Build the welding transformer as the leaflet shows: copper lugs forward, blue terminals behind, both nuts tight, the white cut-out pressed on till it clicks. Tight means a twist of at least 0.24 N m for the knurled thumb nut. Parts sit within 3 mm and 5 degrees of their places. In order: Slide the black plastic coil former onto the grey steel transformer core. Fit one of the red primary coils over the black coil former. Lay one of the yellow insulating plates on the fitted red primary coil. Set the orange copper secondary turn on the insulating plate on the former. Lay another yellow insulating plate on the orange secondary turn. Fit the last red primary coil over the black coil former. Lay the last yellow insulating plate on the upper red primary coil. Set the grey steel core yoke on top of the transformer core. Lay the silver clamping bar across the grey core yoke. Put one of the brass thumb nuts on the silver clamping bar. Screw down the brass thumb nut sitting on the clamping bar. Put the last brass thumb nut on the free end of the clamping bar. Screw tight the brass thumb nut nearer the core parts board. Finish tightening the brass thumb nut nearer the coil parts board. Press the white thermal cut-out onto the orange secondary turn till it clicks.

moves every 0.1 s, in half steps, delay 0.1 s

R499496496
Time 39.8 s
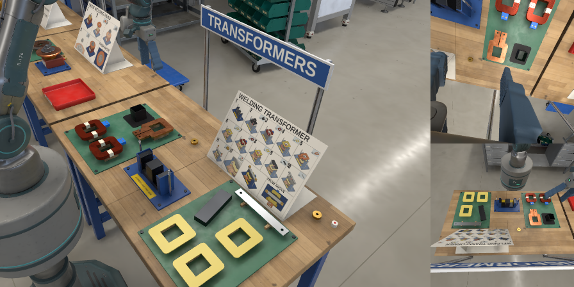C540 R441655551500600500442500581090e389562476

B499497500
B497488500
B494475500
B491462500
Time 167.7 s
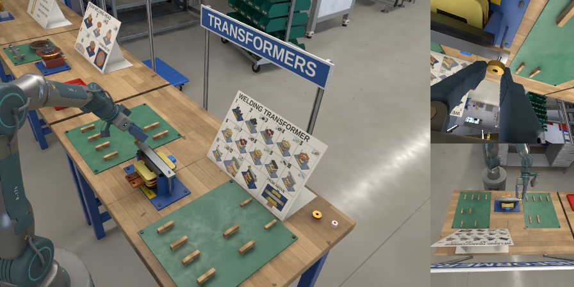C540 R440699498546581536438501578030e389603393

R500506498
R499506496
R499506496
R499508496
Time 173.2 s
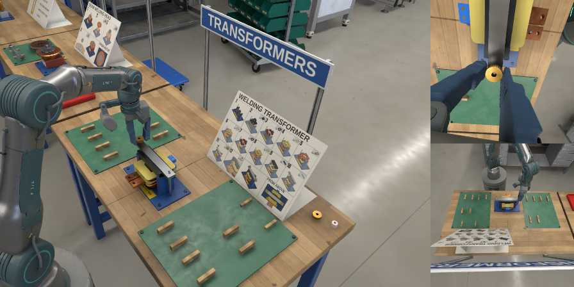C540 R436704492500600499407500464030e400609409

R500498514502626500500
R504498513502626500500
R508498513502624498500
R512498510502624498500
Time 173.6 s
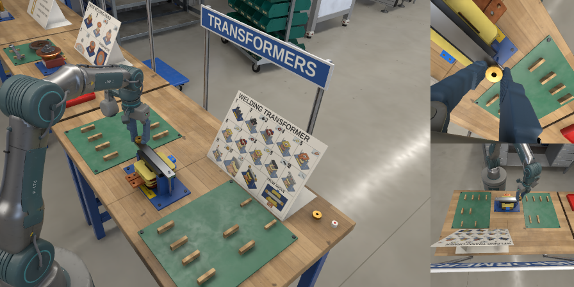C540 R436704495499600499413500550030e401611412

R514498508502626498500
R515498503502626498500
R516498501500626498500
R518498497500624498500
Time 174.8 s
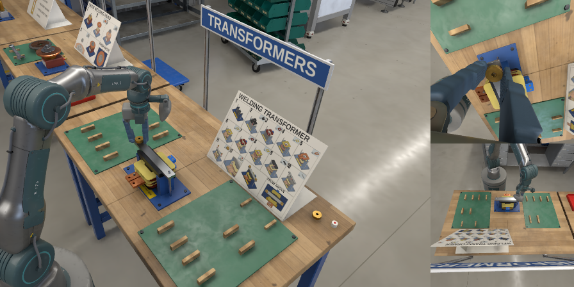C540 R443704493500600501600500497030e404611412

R499498492500532500500
hold
hold
R504498499500484500510
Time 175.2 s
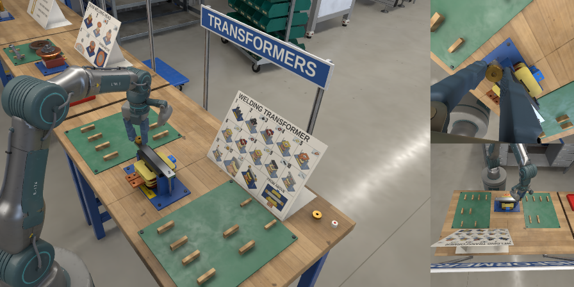C540 R443704492500600501596500473030e404611410

R506498501500462500507
R505498507500426500500
R502498512500396500500
R495496517500378500500
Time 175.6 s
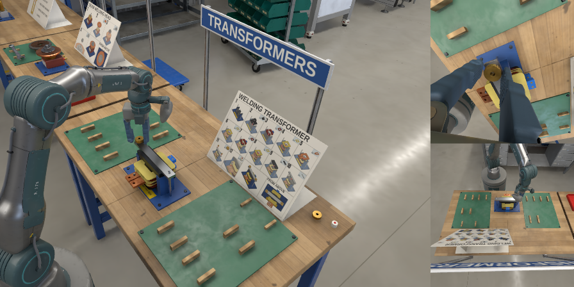C540 R444704493500600500600500509037e404611411

R489496516500374500500
R486496513500374500500
R485498509502374500500
R483498505502376502500
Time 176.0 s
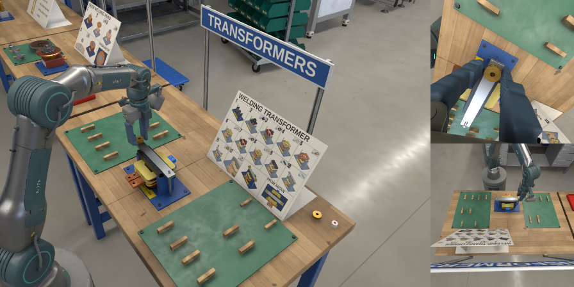C540 R442704497500600500556500583038e404613414

R480498501500376502500
R479496498500374500500
R480496491500374500500
R483496487500374500500
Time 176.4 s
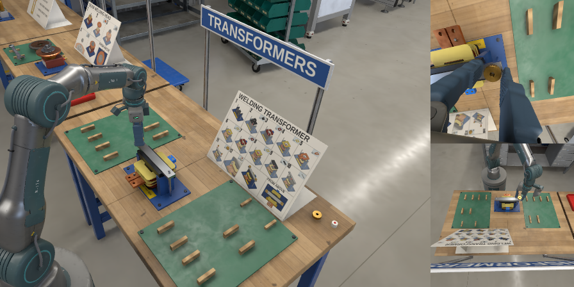C540 R438704497500600500471500596037e403612414

R485498486500376502500
R489498484500376502500
R491496481500374500500
R494496477500374500500
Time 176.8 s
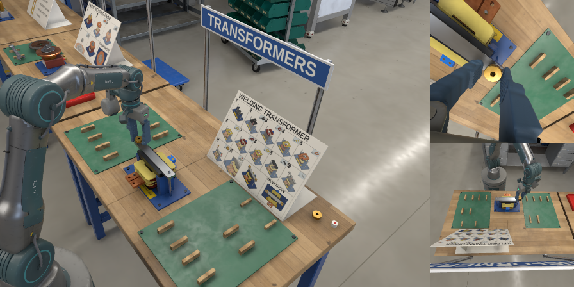C540 R435704495500600500408500539037e401611412

R498498476500374500500
R504498479500376500500
R509496480500376500500
R513496483498374500500
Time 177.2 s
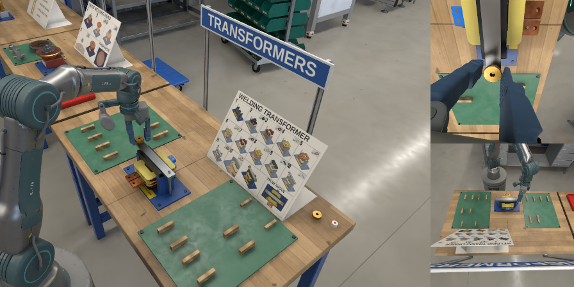C540 R435704491500600500412500453037e400609408

R516498485498374500500
R516498489500374500500
R517498491500376500500
R518496497500376500500
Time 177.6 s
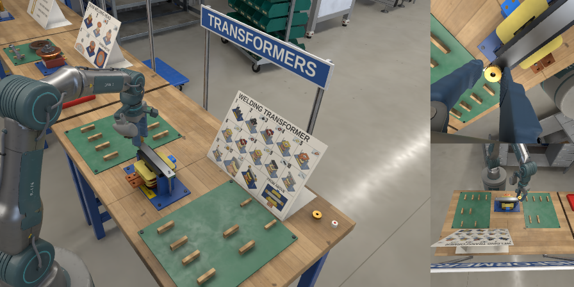C540 R439704488500600500492500400037e401609407

R518498501500374500500
R517498505502374500500
R516496507502382500500
R509496505500424500500
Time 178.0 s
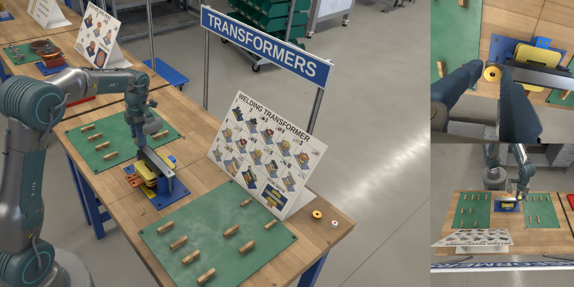C540 R442704489500600500563500423037e403609408

R502498502500470500500
R500498498
hold
R499496496500502500487
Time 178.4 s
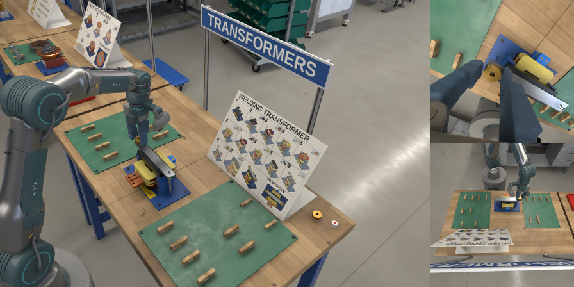C540 R443704490500600500580500439037e403610409

R495498497500516500500
R491498497500536498500
R491498494500572498500
R488498490500604500500
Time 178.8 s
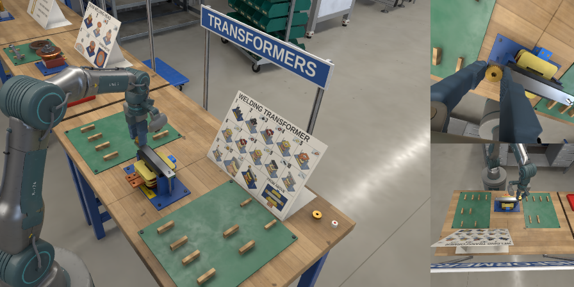C540 R442704490500600500568500427031e403610409

R484498493500622500500
R483498495500626500500
R484498499500626500490
R484498503500624500500
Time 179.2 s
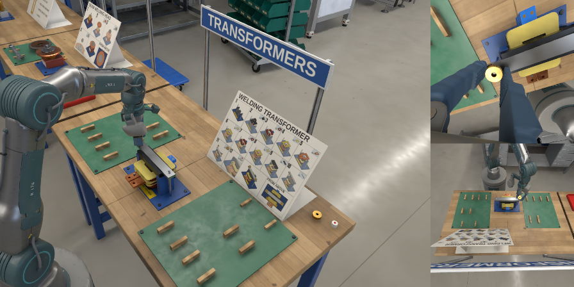C540 R439704489500600500490500400031e401609408

R485498507502624500500
R487498508502626500500
R490496512502626500500
R494496513502626500500
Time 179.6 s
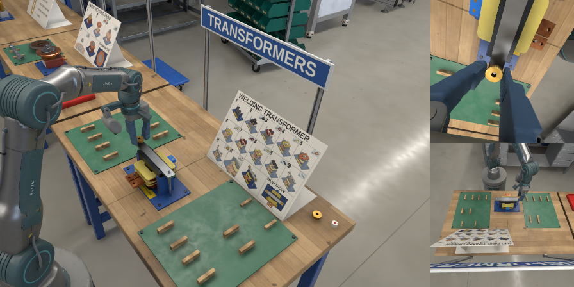C540 R436704491500600499417500445031e400609409

R496496513502626500500
R500496514502626500500
R504496513502624498500
R508496513502624498500
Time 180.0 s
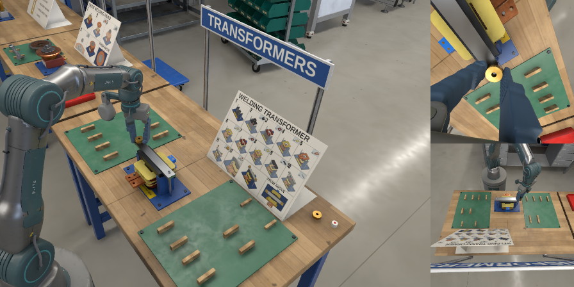C540 R435704494499600499404499530031e401610411

R512498510502626498500
R514498508502626498500
R515498503500626498500
R516498501500626498500
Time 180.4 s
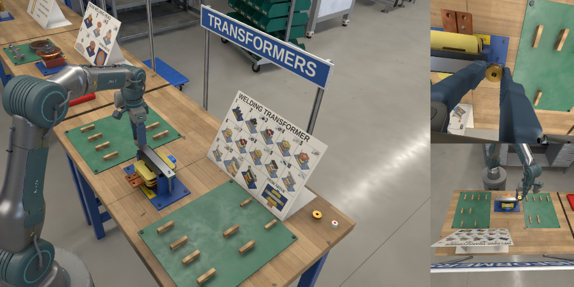C540 R438704497499600500462500593031e402612413

R516498497500626498500
R517498493500624498500
R514496489500624498500
R514496485500624498500
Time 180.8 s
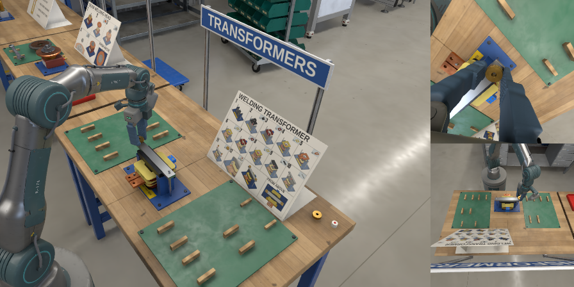C540 R441704496499600501548500588031e404612414

R509496484498626498500
R507496483498626500500
R503496481500626500500
R501496482500616500500
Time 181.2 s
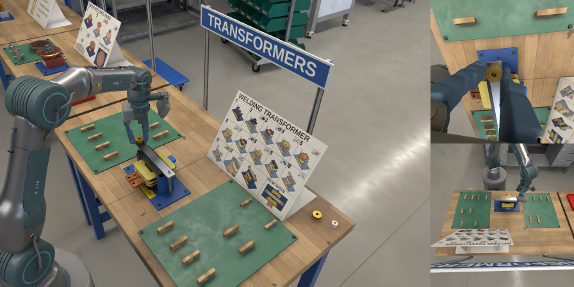C540 R443704494500600501598500518031e404612412

R500496486498576500500
hold
R499496496500506500500
hold
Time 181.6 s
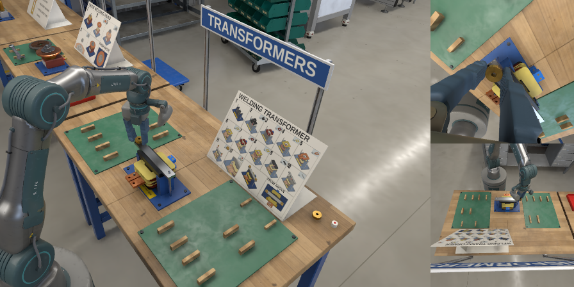C540 R443704492500600500597500474031e404611411

R500496498500500500500
hold
hold
R504496499500484500510
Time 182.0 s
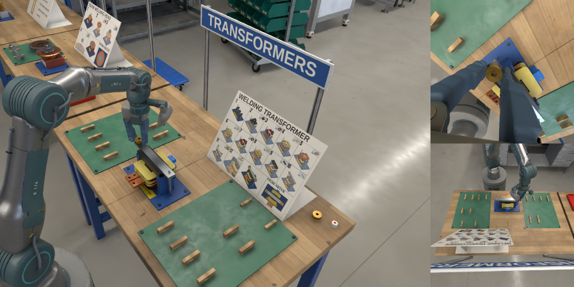C540 R443704492500600500596500473031e404611411

R506496501500462500507
R505496507500426500500
R502498514500396500500
R493498517500378500500
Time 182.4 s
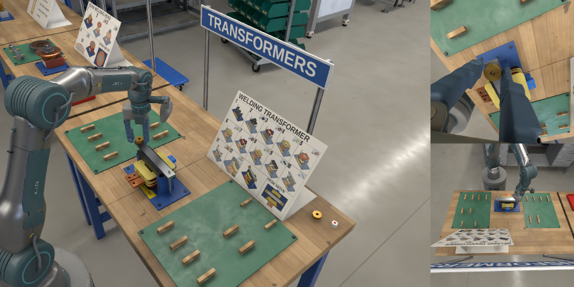C540 R444704493500600500600500509038e404611412

R488498514502376500500
R488496510502374502500
R485498509500374502500
R483498507500374500500
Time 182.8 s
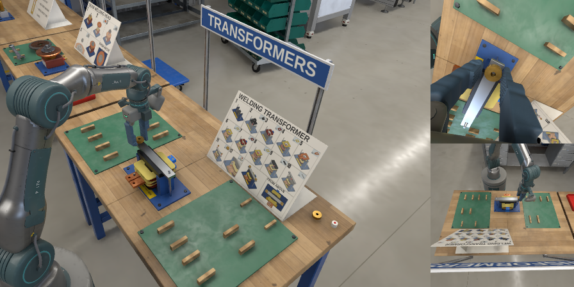C540 R442704496500600500556500583038e404612414

R480498501500376500500
R479496496500376500500
R481496493500374502500
R484496489500374502500
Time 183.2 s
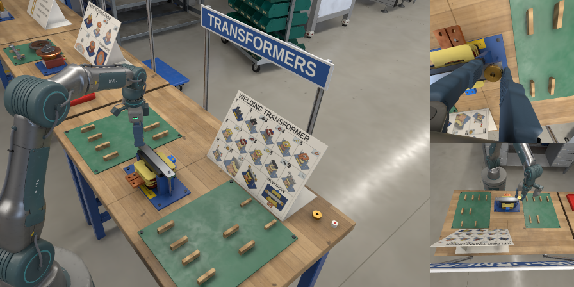C540 R438704497500600500472500596038e403612414

R485498484500376502500
R487498482500376500500
R491498481500374500500
R496496478500374500500
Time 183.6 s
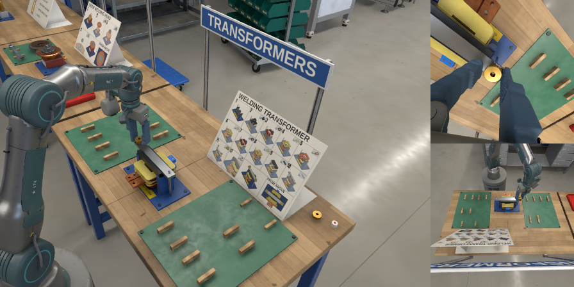C540 R435704495500600500408500539038e401611412

R500496478500374500500
R504496477500376500500
R507498481498376500500
R511498482498374500500
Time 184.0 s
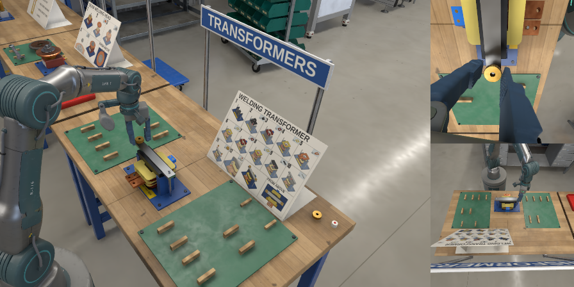C540 R435704491500600500412500453038e400609408

R514498485500374500500
R518496489500374500500
R519496493500376500500
R518498497500376500500
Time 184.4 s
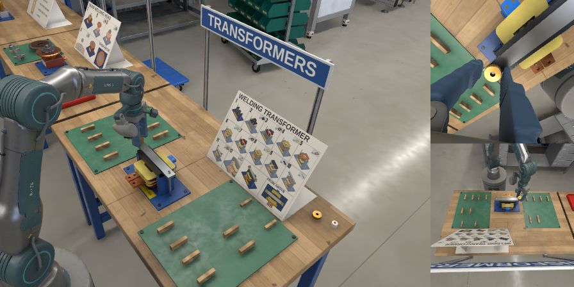C540 R439704489500600500492500400038e401609407

R518498501500374500500
R517498505500374500500
R516498507500382500500
R509496505502424500500
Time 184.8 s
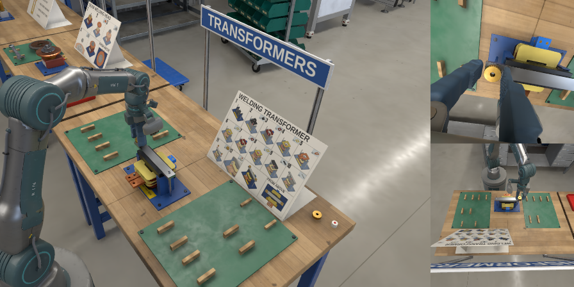C540 R442704490500600500563500423038e403610409

R502496500502470500500
hold
hold
R496498499500516500487
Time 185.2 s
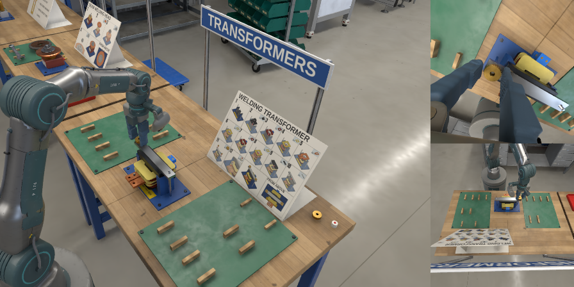C540 R443704490500600500580500439038e403610409

R493498497500536500500
R489498494500572500500
R486498490500604498500
R484498491500622500500
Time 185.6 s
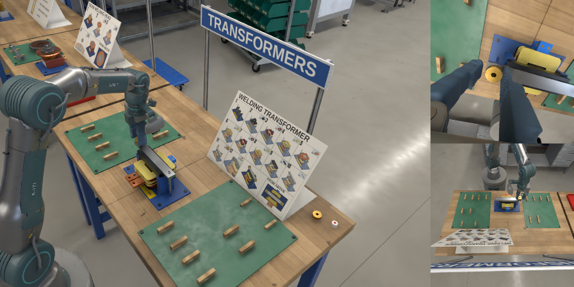C540 R442704490500600500553500415036e403610409

R483496495500624500500
R482496499500626500500
R482496503500626500500
R485496507500626500490
